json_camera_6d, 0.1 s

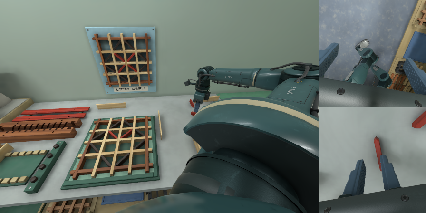R 213 12 682, -1 79 61, 45 -54 71, 26. L -463 400 55, 0 79 62, -11 -61 78, 110. Base. Head -50 38. Camera 496, 0 -79 -62
{"right": {"position": [0.213, 0.012, 0.682], "rotation": [-0.892, -0.279, 0.354, 0.451, -0.539, 0.711], "gripper": 0.026}, "left": {"position": [-0.463, 0.400, 0.055], "rotation": [-0.994, 0.066, -0.090, -0.111, -0.612, 0.783], "gripper": 0.110}, "base": [0.000, 0.000, 0.000], "head": [-0.873, 0.663]}

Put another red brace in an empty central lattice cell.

{"right": {"position": [0.218, 0.021, 0.695], "rotation": [-0.879, -0.292, 0.377, 0.477, -0.536, 0.696], "gripper": 0.026}, "left": {"position": [-0.463, 0.400, 0.054], "rotation": [-0.994, 0.066, -0.090, -0.111, -0.612, 0.783], "gripper": 0.110}, "base": [0.000, 0.000, 0.000], "head": [-0.872, 0.663]}
